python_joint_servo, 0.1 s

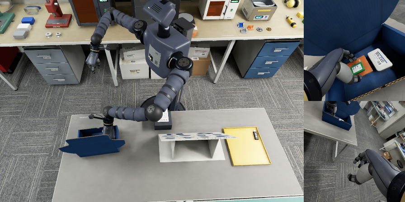R joints 72 83 -75 128 75 -54 19, 447 -281 183, 0 0 -100, 87 50 0, 25, tips 15 19 124, 15 75 126, 6 44 74, -10 40 66, -21 39 60. L joints 80 24 -106 77 47 -80 132, 651 185 36, 18 -10 -98, -48 -88 0, 54, tips 15 -12 124, 24 -81 126, 7 -81 125, -10 -42 58, -22 -40 53. Torso joints 700. Base. Camera 668 736 1186, -32 -45 -83, -81 58 0
right.servo_j([1.257, 1.442, -1.314, 2.229, 1.311, -0.935, 0.326])
right.gripper.move(0.025)
right.move_thumb(0.015, 0.019, 0.124)
right.move_index(0.015, 0.075, 0.126)
right.move_middle(0.006, 0.044, 0.074)
right.move_ring(-0.010, 0.040, 0.066)
right.move_little(-0.021, 0.039, 0.060)
left.servo_j([1.394, 0.427, -1.854, 1.352, 0.812, -1.395, 2.303])
left.gripper.move(0.054)
left.move_thumb(0.015, -0.012, 0.124)
left.move_index(0.024, -0.081, 0.126)
left.move_middle(0.007, -0.081, 0.125)
left.move_ring(-0.010, -0.042, 0.058)
left.move_little(-0.022, -0.040, 0.053)
torso.move(0.700)
base.move(0.000, 0.000, 0.000)

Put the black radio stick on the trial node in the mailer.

right.servo_j([1.257, 1.443, -1.314, 2.230, 1.311, -0.934, 0.326])
right.move_thumb(0.016, 0.019, 0.124)
right.move_middle(0.006, 0.044, 0.073)
right.move_little(-0.022, 0.039, 0.059)
left.servo_j([1.436, 0.452, -1.827, 1.401, 0.837, -1.443, 2.279])
left.gripper.move(0.065)
left.move_thumb(0.015, -0.007, 0.125)
left.move_index(0.024, -0.087, 0.126)
left.move_middle(0.007, -0.087, 0.125)
left.move_ring(-0.010, -0.041, 0.062)
left.move_little(-0.021, -0.039, 0.058)
